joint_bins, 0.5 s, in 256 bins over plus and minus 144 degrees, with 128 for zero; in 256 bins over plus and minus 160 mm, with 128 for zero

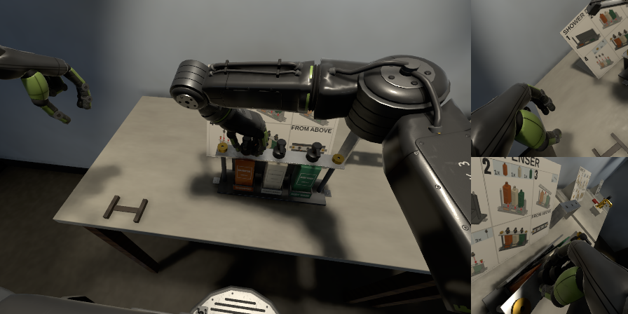R joints 99 -7 -99 77 83 -115 149, 463 30 180, 0 -1 -100, 34 -94 1, 23, tips 13 28 124, 22 67 125, 4 67 126, -12 61 121, -28 63 109. L joints 137 89 -108 118 92 -80 21, 398 380 309, 0 -1 -100, -99 17 0, 33, tips 15 -23 125, 23 -71 125, 7 -71 125, -10 -40 66, -21 -39 59. Torso joints 425. Base. Head 7 50. Camera 99 13 570, 64 8 -77, 12 -99 0

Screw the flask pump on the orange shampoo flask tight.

128 128 128 128 128 128 128 25 123 113 134 128 136 131 127 134 130 128 128 128 128 128 128 128 128 128 128 128 128 128 87 128 128 128 128 128 128 128 128 128 128 128 128 128 128 128 128 128 128 128 128 128
